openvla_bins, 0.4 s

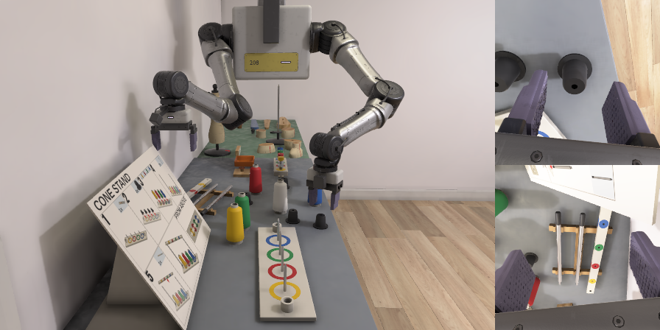R -207 -55 1049, 1 96 28, -100 -1 7, 94. L 229 112 1100, 1 96 28, 83 15 -54, 56. Base. Camera 497, -1 -96 -29

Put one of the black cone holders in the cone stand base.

128 128 128 128 128 128 255 122 149 125 128 128 128 152 128 128 128
